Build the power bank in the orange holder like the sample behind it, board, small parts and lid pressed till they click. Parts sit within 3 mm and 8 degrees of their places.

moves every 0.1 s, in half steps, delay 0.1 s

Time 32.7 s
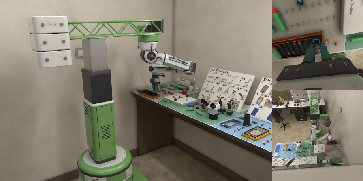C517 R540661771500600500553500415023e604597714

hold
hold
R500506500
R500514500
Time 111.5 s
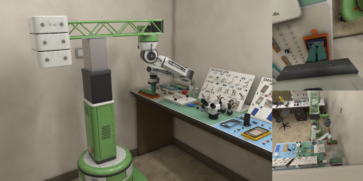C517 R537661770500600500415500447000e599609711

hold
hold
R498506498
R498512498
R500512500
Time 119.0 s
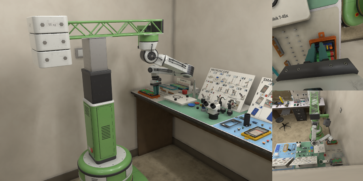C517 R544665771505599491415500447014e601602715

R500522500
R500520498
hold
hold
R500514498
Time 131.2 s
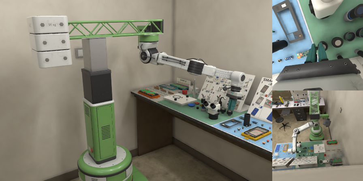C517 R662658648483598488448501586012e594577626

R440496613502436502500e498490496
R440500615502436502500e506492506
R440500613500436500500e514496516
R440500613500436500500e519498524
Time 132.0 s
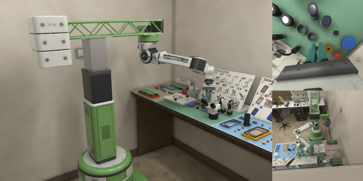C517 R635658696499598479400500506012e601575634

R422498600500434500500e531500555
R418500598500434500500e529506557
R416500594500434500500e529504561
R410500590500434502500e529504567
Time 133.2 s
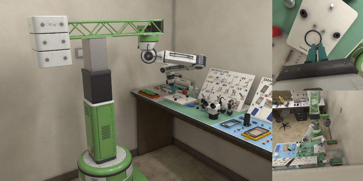C517 R574658750521598497485500401012e615579688

R391498564500436502500e481508622
R391498564500438502500e473506621
R395500560502440502500
R409504552502448500500
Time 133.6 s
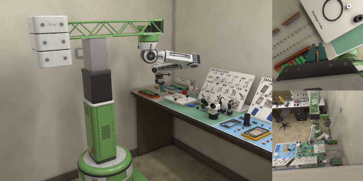C517 R551658764520598506532500405012e609581714

R427508540500458500500
R451512527500472500500
R474514515500484502500
R490510506
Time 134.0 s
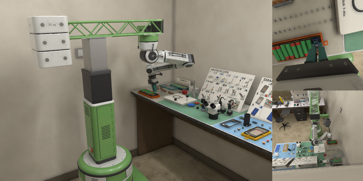C517 R540660771518598511553500415012e604583726

hold
hold
hold
R500506500
R502514502502500498500
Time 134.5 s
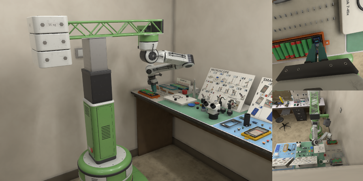C517 R540661771517598511553500415012e603584726

R502518502
R500516500500500500500
R500512500
R500508500
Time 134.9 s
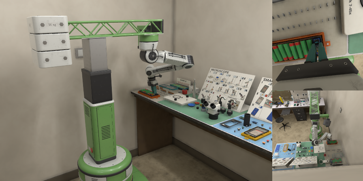C517 R540664771518598511553500415012e603586726

R500510498
R500512498
R500516498
R500520498
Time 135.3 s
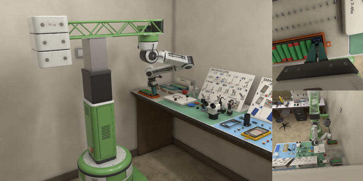C517 R540665771518598512553501415012e603586726

R500522498
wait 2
R500514498
R500508498
R500504498
R500498498500500500510
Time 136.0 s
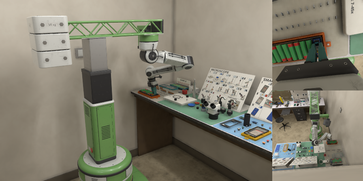C517 R540665771518598512553500415012e603587726

R500498498500500500506
hold
hold
hold
hold
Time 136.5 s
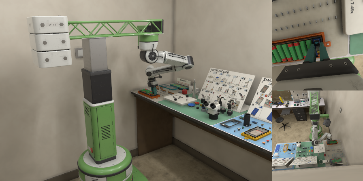C517 R540665771518598512553500415018e603587726

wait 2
R500488500
R500476504500504500500
R507474524498516502500
R515478548498532504500
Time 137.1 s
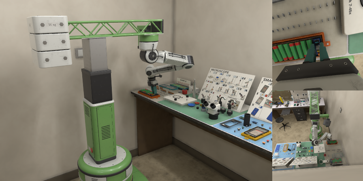C517 R540662772518598511551500414018e603585726

R524486577498552506500
R532492601498570510500e479508532
R538496615498580512500
R540496619500582510500
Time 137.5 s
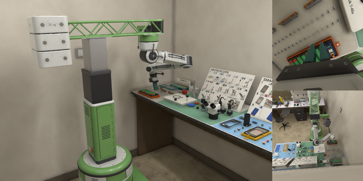C517 R546660790515599502510500401018e599586733

R539498621502584510500
R537498621504584510500
R538498617506580508500e453506553
R536500611508576506500e451500553
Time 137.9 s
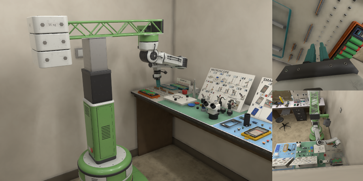C517 R555659816506600496450499413018e589590744

R532502595508564506500e453502545
R524508575508550504500e459504535
R517512548506534500500
R509514528504518500500
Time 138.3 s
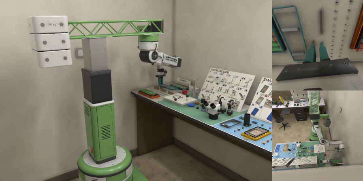C517 R561660834500600499418499443018e580590752

hold
R502502504502502498500
R500500500
hold
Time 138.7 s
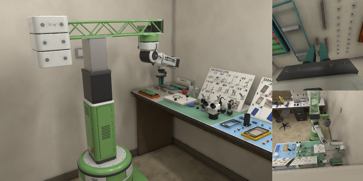C517 R562662836500600500415500448018e579591753

R500502500
R500512500
R500522500
R500526500500498500500
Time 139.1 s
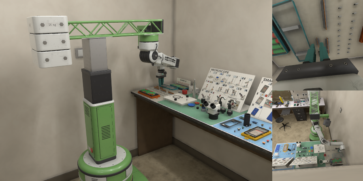C517 R562664836501600500415500448018e578592753

R500522500
R500518500
R500512500
hold
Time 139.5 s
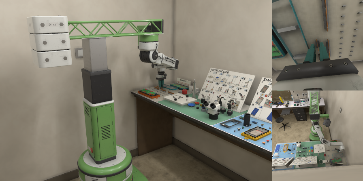C517 R562668836501600500415500447018e577595753

hold
R500498500500500500482
hold
hold
hold
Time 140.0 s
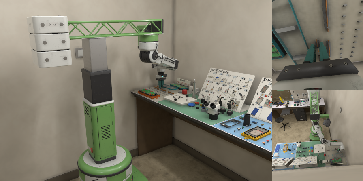C517 R562669836501600500415500447010e577595753

hold
hold
hold
hold
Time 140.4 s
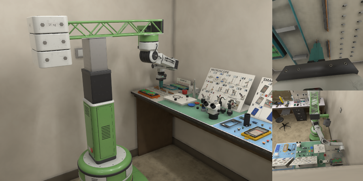C517 R562669836501600500415500447000e577595753

R500486500
R496474498
R480468486
R457470469e522492484
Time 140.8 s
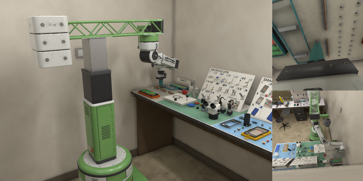C517 R560664835501600500415501447000e579593752

R429472453e524498481
R409476438e520506480
R397480432e510512486
R397482432e502512492
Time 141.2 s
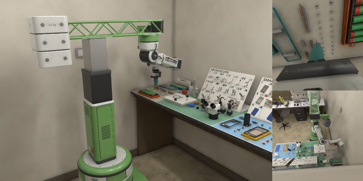C517 R542659824501600501415501447000e583594748

R407488438e496514496
R423496448e492512502
R447504465
R468508479
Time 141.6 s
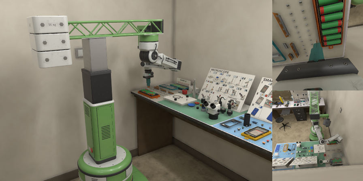C517 R526658813501600500415501447000e582596748

R484506492
hold
R500500500
hold
hold
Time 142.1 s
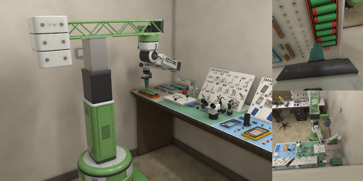C517 R524659812501600500415501447000e581597748

R500506500500500502500
R502510500
R502512500
R498510500
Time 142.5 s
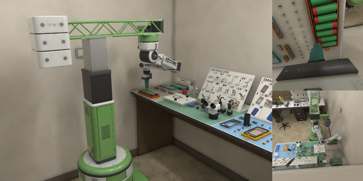C517 R524660812500600500415500447000e581598748

R496508498
R494504496
R496508498
R498512500
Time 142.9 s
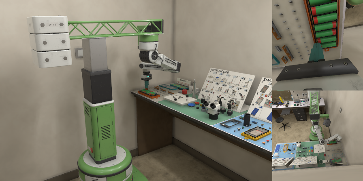C517 R523662811500600500415500447000e581600747

R500512500
R502510500500502500512
hold
R500502500
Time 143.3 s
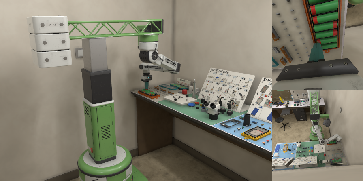C517 R523664811500600500415500448000e580601747

hold
hold
hold
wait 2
R500488498
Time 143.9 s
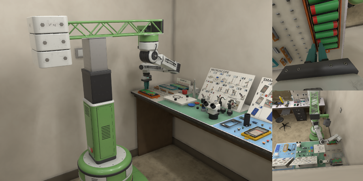C517 R523665811500600500415500448012e580601747

R504478500
R524474502
R548478503500500500504
R580484504e541480471
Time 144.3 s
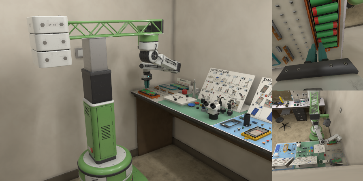C517 R527660812500600500415500448012e583599745

R604492504e547478463
R616498506
R614500506
R600504504
